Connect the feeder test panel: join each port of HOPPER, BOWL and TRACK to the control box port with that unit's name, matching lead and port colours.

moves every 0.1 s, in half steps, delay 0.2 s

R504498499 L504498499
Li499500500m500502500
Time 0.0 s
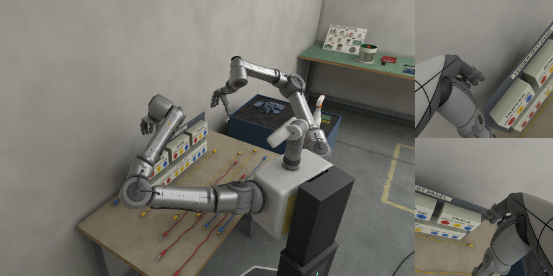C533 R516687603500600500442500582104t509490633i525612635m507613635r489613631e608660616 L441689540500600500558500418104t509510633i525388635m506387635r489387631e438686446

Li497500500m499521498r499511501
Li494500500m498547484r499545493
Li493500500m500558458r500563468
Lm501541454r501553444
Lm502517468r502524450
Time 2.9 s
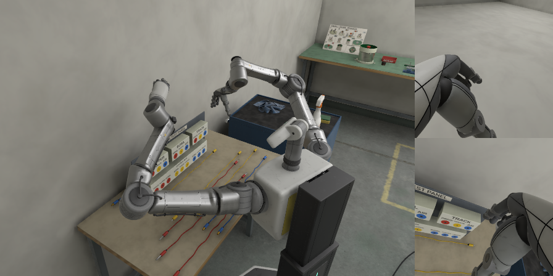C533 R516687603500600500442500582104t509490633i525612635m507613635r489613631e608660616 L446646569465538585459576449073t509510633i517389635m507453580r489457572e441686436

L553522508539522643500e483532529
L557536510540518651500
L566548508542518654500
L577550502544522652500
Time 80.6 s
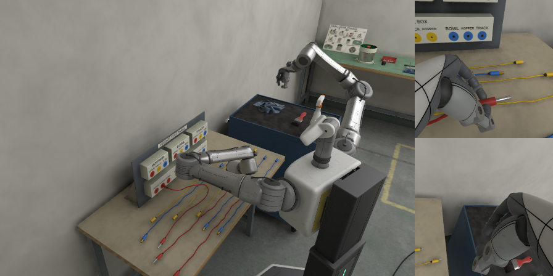C533 R603679657484598494467500594009t517532622i518569624m506547580r490543572e694669615 L540776591525581553591499458002t518463622i519438623m507451568r489453560e477712518

L444444467498462501500t500489496
L443444466497462500500t501488496e494462482
L445444465499462498500t501488496i502511495e495442481
L443444466500462500500t501488496e502422483
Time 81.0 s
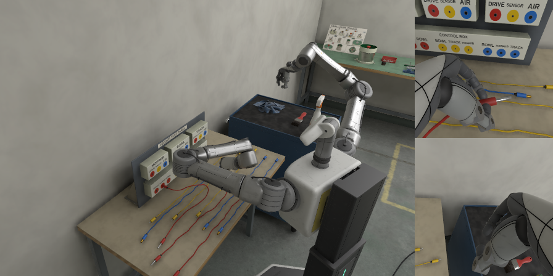C533 R603679657484598494467500594009t517532622i518569624m506547580r490543572e694669615 L526763583509581557599498488001t518462622i520439623m507451568r489453560e474703513

L441458467498462501500t501489496e505420484
L440476465497462500500t501489496e501436479
L435500462499462498500t501489496e500454477
L432518462499462498500t501489496e505462484
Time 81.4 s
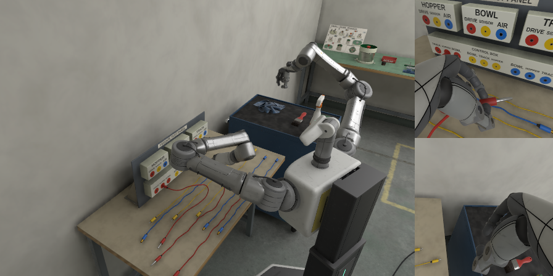C533 R603678657484598494467500594009t517532622i518569624m506547580r490543572e694669615 L515754577495582558599497512001t518462622i521438623m507451568r489453560e474691510

L432528462499462498500t501489496e502476486
L432532462499462498500t501489496e491504482
L431534460500462500500e487518480
L431534460500462500500t501490497i500510495e493506485
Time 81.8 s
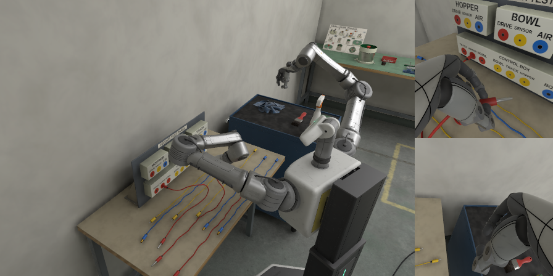C533 R603679657484599494467500594009t517532622i518569624m506547580r490543572e694669616 L500756570481582554592496539001t518462622i521438623m507451568r489453560e474682505

L432532462499462498500t501492497i500509496e493504485
L433532463499462498500t501490496i500510495e488516481
L432534462499462498500t501491497i501509496e486526478
L432532462500464500500t501495499i501505498
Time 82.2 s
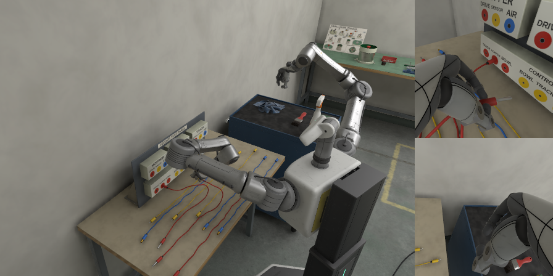C533 R603678657484598494467500594009t517532622i518569624m506547580r490543572e694669615 L483765561466582545575495566001t518462622i520438623m507451568r489453560e471685499

L436528474500470500500i501505498
L442526484500476500500t501495498
L449520499500484500500
L459512512t501493497i501506497
